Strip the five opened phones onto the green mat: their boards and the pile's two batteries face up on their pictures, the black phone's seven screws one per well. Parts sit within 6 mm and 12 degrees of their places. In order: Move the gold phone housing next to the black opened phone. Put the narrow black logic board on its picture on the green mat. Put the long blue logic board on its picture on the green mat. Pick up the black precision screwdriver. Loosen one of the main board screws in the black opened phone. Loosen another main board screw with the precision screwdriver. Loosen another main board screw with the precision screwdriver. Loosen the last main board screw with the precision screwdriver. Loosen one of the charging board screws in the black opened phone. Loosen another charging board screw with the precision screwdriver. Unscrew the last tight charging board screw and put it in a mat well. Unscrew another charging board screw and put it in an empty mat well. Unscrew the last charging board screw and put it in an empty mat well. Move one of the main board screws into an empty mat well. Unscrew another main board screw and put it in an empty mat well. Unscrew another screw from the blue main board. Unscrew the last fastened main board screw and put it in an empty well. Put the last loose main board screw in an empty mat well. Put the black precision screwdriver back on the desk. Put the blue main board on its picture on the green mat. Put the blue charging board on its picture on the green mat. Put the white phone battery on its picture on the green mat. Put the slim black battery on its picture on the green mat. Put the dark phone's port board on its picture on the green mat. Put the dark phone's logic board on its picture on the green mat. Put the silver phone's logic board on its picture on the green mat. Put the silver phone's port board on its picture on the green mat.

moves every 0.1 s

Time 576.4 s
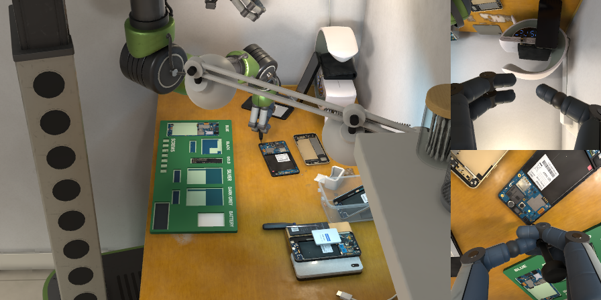C536 R525752620498600499457498410000t500504625i512498628m488503628e465663545 L524689662576564491508504600024t500521630i512480630m488480630e394654653

hold
R499502500
R499503500
hold
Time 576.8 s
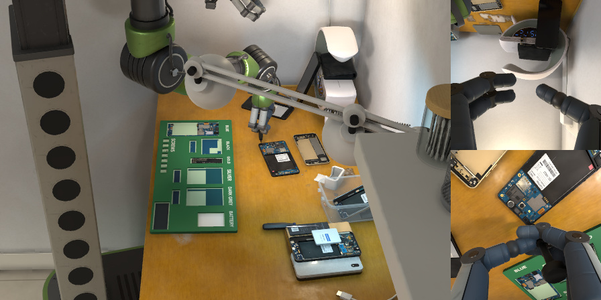C536 R525753620498600499457498410000t500504625i512498628m488503628e466663546 L524689662576564491508504600024t500521630i512480630m488480630e394654653

R500501499
hold
hold
hold
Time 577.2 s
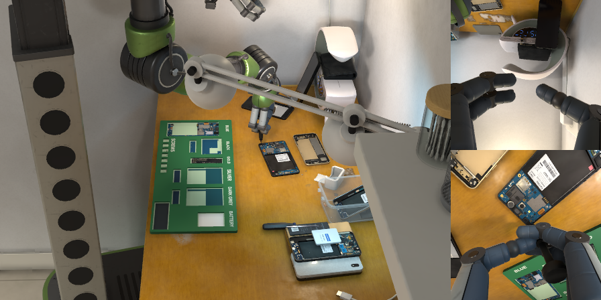C536 R525753620498600499457498410000t500504625i512498628m488503628e466663546 L524689662576564491508504600024t500521630i512480630m488480630e394654653

R498501500500483500500
R496501501500466500500
R496501502500451500500
R495500502500440500500
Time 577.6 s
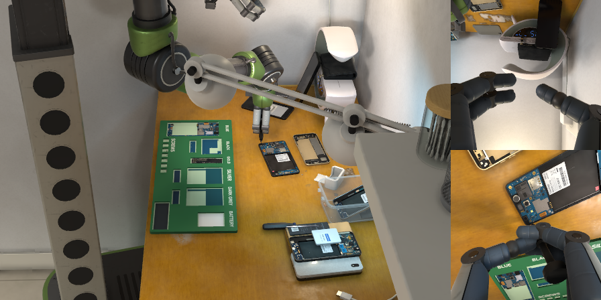C536 R524753620499600497493497400000t500504625i512498628m488503628e467663547 L524689662577564491508504600024t500521630i512480630m488480630e394654653

R494500501501431501500
R494500499501425501500
R494500497501423501500
R494501495501423501500
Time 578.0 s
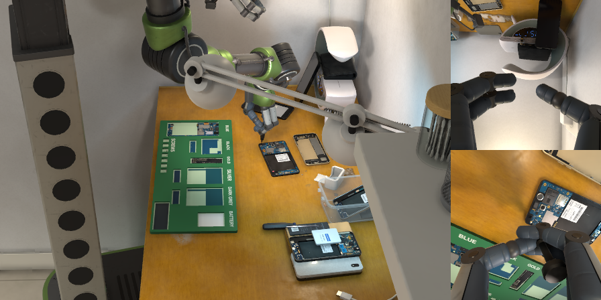C536 R523753620502600497571497429000t500504625i512498628m488503628e475662554 L524689662576564491508504600024t500521630i512480630m488480630e394654653

R495500494500423501500
R496500493499423502500
R498500493499423501500
R500500493499423501500
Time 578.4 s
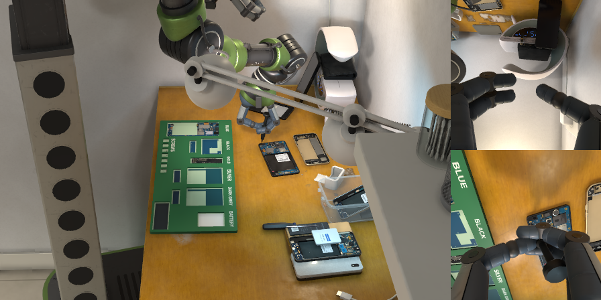C536 R522753618503600499599497511000t500504625i512498628m488503628e483659563 L524689662576564491508504600024t500521630i512480630m488480630e394654653

R501500493499423501500
R502500493499423501500
R504500494499423501500
R504500495498423500500
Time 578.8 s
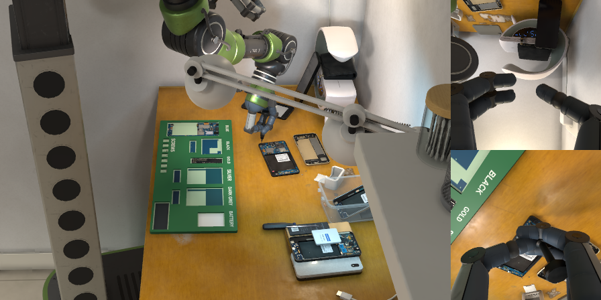C536 R523753616502600502554497584000t500504625i512498628m488503628e484658569 L524689662576564491508504600024t500521630i512480630m488480630e394654653

R505500496498423500500
R505500497499423499500
R506500499499423500500
R506500501499423499500
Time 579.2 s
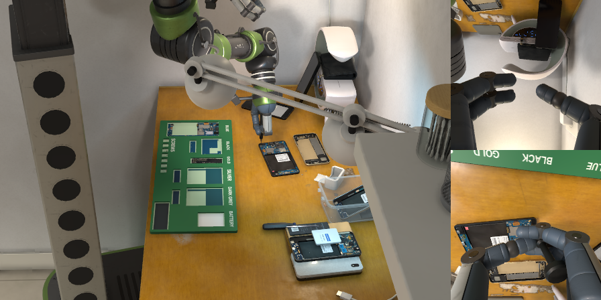C536 R525753616500600503468497595000t500504625i512498628m488503628e478660566 L524689662576564491508504600024t500521630i512480630m488480630e394654653

R506500502499423499500
R505500503500423499500
R504500504500423499500
R502500505500423499500
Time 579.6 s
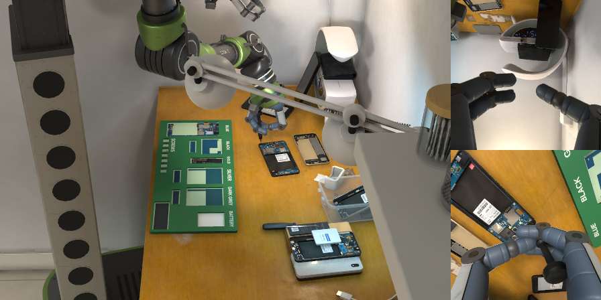C536 R527753617497600502406497535000t500504625i512498628m488503628e471662556 L524689662576564491508504600024t500521630i512480630m488480630e394654653

R501500505501424499500
R500500505501432499500
R499500505501440499500
R499500504502450498500
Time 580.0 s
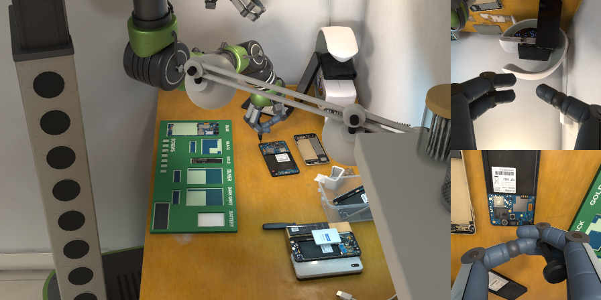C536 R526753619496600499409496458000t500504625i512498628m488503628e467663548 L524689662576564491508504600024t500521630i512480630m488480630e394654653

R499500502502466498500
R499500500
R499499499
R500497498
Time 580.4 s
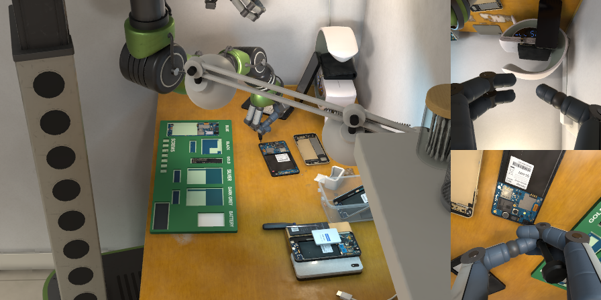C536 R526753619498600500420498440000t500504625i512498628m488503628e465663545 L524689662576564491508504600024t500521630i512480630m488480630e394654653

R500494499
R500492499
R500493500
hold
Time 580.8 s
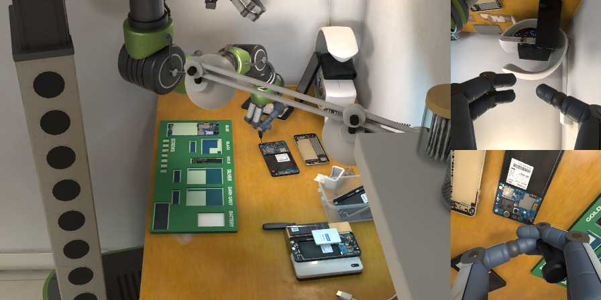C536 R526751619498600500420499440000t500504625i512498628m488503628e465663544 L524689662576564491508504600024t500521630i512480630m488480630e394654653

hold
hold
R499495499
R496491499500502500500
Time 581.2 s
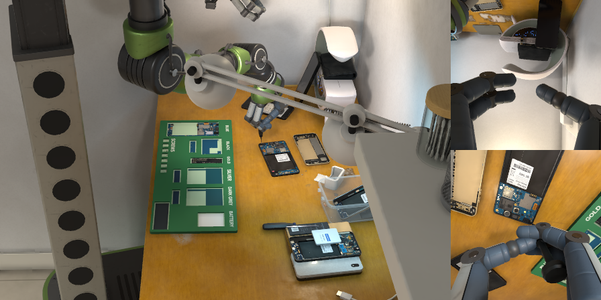C536 R526750619498600500420499440000t500504625i512498628m488503628e465663544 L524689662576564491508504600024t500521630i512480630m488480630e394654653

R486489500499514501500
R475491500499529502500
R464494501499544502500
R457497500499553502500
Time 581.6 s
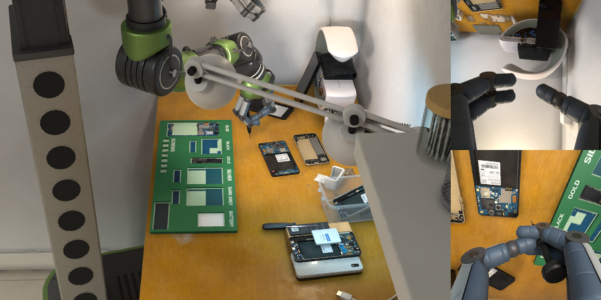C536 R518747619496600500405496470000t500504625i512498628m488503628e463663542 L524689662576564491508504600024t500521630i512480630m488480630e394654653

R454498501500558502500
R453499501500560502500
R451499501501561502500
R450499501501561502500
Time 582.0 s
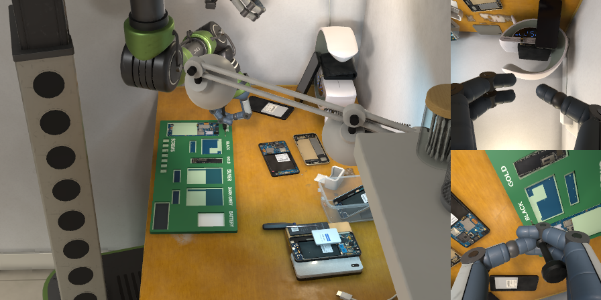C536 R502747620495600505408494538000t500504625i512498628m488503628e465663545 L524689662576564491508504600024t500521630i512480630m488480630e394654653

R450499501501561503500
R450500500501561503500
R450500500502560503500
R449500500502560503500
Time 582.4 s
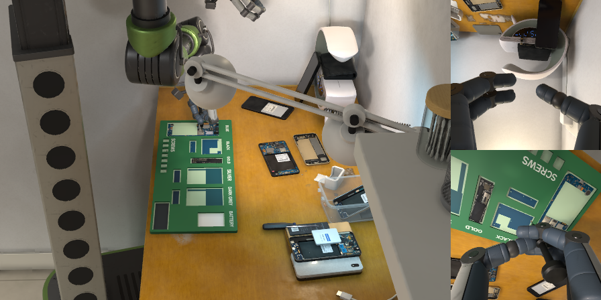C536 R485747620499600510455491589000t500504625i512498628m488503628e466663549 L524689662576564491508504600024t500521630i512480630m488480630e394654653

R449500499503560503500
R449499500503561503500
R449499500503561502500
R451500500503558502500
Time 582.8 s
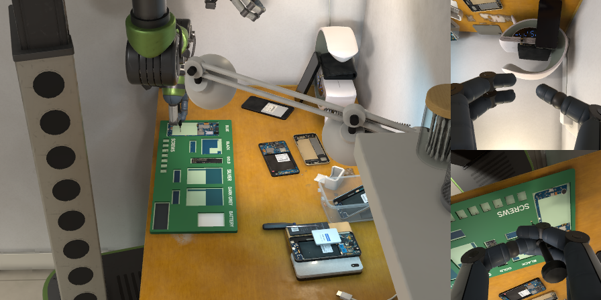C536 R469747620507599512523487596000t500504625i512498628m488503628e465663549 L524689662576564491508504600024t500521630i512480630m488480630e394654653

R460504499502546502500
R472508500501532502500
R485509501501517502500
R493509501
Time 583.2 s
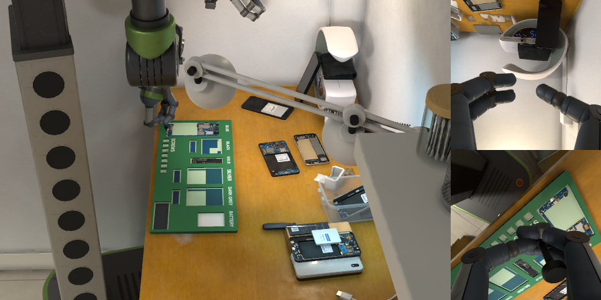C536 R460749620510599510556486582000t500504625i512498628m488503628e465663547 L524689662577564491508504600024t500521630i512480630m488480630e394654653

hold
hold
hold
hold
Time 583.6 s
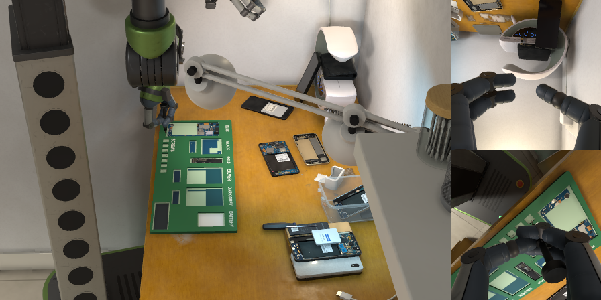C536 R459750620509599511556486581000t500504625i512498628m488503628e465663548 L524689662576564491508504600024t500521630i512480630m488480630e394654653

R500503499
R500506500
R501508500
R502508500
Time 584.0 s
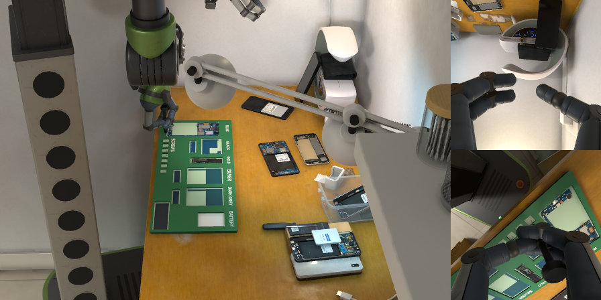C536 R460752620509599511556486581000t500504625i512498628m488503628e465663548 L524689662576564491508504600024t500521630i512480630m488480630e394654653

R504505499
R505503499
R505500500
R504500499
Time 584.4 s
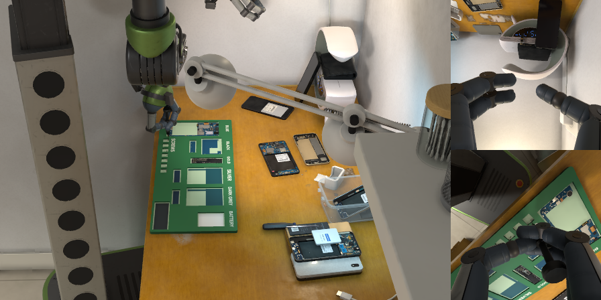C536 R461753620509599511556486581000t500504625i512498628m488503628e465663549 L524689662576564491508504600024t500521630i512480630m488480630e394654653

R503499500
R502498499
R503497500
R503495499
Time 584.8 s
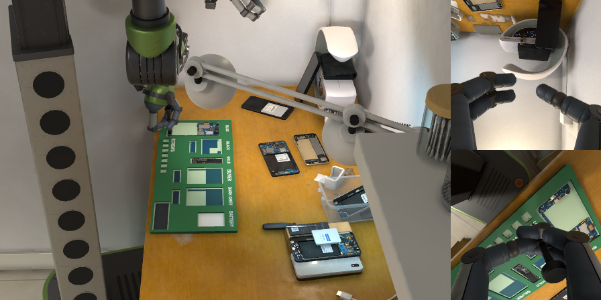C536 R462753620509599511556486581000t500504625i512498628m488503628e465663549 L524689662576564491508504600024t500521630i512480630m488480630e394654653

R503493499
R503491499
R502493500
R501495500
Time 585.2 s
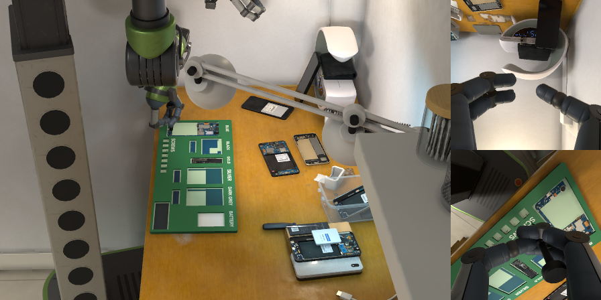C536 R463750620509599511556486581000t500504625i512498628m488503628e465663548 L524689662576564491508504600024t500521630i512480630m488480630e394654653

hold
hold
hold
R502495499
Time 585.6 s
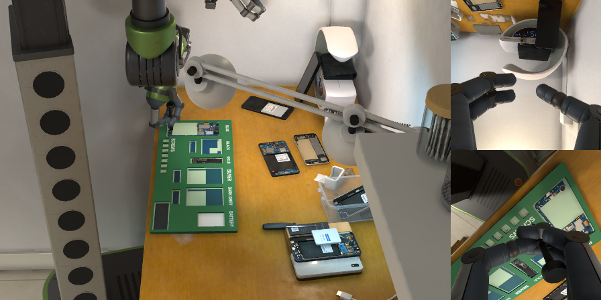C536 R463750620509599511556486581000t500504625i512498628m488503628e465663548 L524689662576564491508504600024t500521630i512480630m488480630e394654653

R507490498
R525490497
R543494495
R557498493
